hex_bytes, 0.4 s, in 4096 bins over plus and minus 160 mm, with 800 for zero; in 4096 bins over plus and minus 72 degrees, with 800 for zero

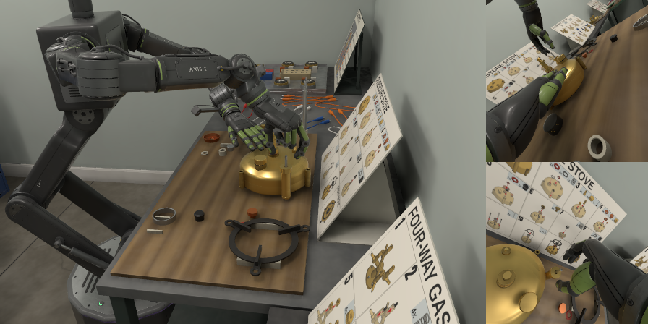R 78 450 908, 0 100 0, 94 0 -35, 46, tips 15 16 124, 24 77 125, 6 77 125, -10 41 66, -22 39 59. L -26 571 1128, 19 91 -36, -42 40 82, 30, tips 55 -104 74, 27 -144 97, 5 -153 102, -18 -145 98, -40 -123 85. Base. Camera 601, -3 46 89, 100 5 0

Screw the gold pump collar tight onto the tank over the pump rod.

8017EC7F8800800800858800800800800800800800800800800800800800800800800800800800800800B6C80080080080080080080080780F800800800800800800800800800
